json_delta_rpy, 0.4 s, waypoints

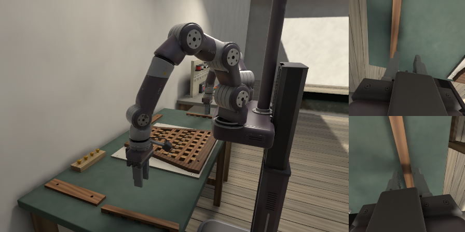R 328 -565 48, -1 1 -100, -1 -100 -1, 34. L 289 486 131, 0 0 -100, 8 -100 0, 34. Base. Camera -40 1000 566, 36 -87 -33, -92 -39 1

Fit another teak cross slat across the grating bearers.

{"right": {"position": {"x": -2.0, "y": -0.4, "z": -19.5}, "rotation": {"roll": -0.2, "pitch": -0.1, "yaw": 0.0}}, "left": {"position": {"x": 0.1, "y": 0.2, "z": -0.2}}, "base": {"forward": 0.0, "left": 0.1, "turn_left": 0.0}}
